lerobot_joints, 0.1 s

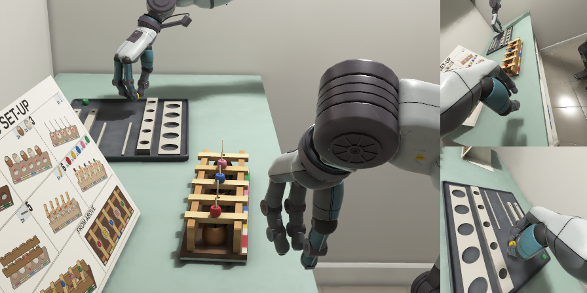R joints 82 68 -92 70 117 -40 -46, 723 -585 72, 0 0 -100, 86 52 0, 9, tips 22 42 153, 34 72 155, 9 71 155. L joints 48 54 -32 92 95 -82 -61, 638 349 142, 0 0 -100, -15 99 0, 20, tips 21 -38 153, 30 -78 155, 6 -78 154. Torso joints 554. Base. Camera 923 974 559, -25 -89 -38, -96 26 2
{"right_j1.pos": 81.7, "right_j2.pos": 67.7, "right_j3.pos": -91.7, "right_j4.pos": 69.6, "right_j5.pos": 117.2, "right_j6.pos": -39.7, "right_j7.pos": -45.7, "right_grip.pos": 8, "right_thumb_x.pos": 21.6, "right_thumb_y.pos": 41.8, "right_thumb_z.pos": 153.3, "right_index_x.pos": 33.7, "right_index_y.pos": 71.6, "right_index_z.pos": 154.9, "right_middle_x.pos": 9.4, "right_middle_y.pos": 71.5, "right_middle_z.pos": 154.7, "left_j1.pos": 47.7, "left_j2.pos": 54.0, "left_j3.pos": -32.4, "left_j4.pos": 91.6, "left_j5.pos": 94.5, "left_j6.pos": -82.2, "left_j7.pos": -60.6, "left_grip.pos": 17, "left_thumb_x.pos": 21.2, "left_thumb_y.pos": -37.9, "left_thumb_z.pos": 153.0, "left_index_x.pos": 29.8, "left_index_y.pos": -77.7, "left_index_z.pos": 154.6, "left_middle_x.pos": 5.9, "left_middle_y.pos": -78.4, "left_middle_z.pos": 154.1, "t1.pos": 553.8, "forward.pos": 0.0, "left.pos": 0.0, "turn_left.pos": 0.0}

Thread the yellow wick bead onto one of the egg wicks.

{"right_j1.pos": 86.6, "right_j2.pos": 67.9, "right_j3.pos": -98.5, "right_j4.pos": 78.0, "right_j5.pos": 107.0, "right_j6.pos": -34.0, "right_j7.pos": -28.3, "right_grip.pos": 0, "right_thumb_x.pos": 21.5, "right_thumb_y.pos": 47.1, "right_thumb_z.pos": 151.9, "right_index_x.pos": 33.3, "right_index_y.pos": 69.8, "right_index_z.pos": 154.4, "right_middle_x.pos": 9.3, "right_middle_y.pos": 68.6, "right_middle_z.pos": 153.4, "left_j1.pos": 47.6, "left_j2.pos": 53.9, "left_j3.pos": -32.5, "left_j4.pos": 91.4, "left_j5.pos": 94.4, "left_j6.pos": -82.1, "left_j7.pos": -60.7, "left_grip.pos": 17, "left_thumb_x.pos": 21.0, "left_thumb_y.pos": -37.9, "left_thumb_z.pos": 153.0, "left_index_x.pos": 29.8, "left_index_y.pos": -77.9, "left_index_z.pos": 154.7, "left_middle_x.pos": 6.0, "left_middle_y.pos": -78.5, "left_middle_z.pos": 154.1, "t1.pos": 555.0, "forward.pos": 0.0, "left.pos": 0.0, "turn_left.pos": 0.0}
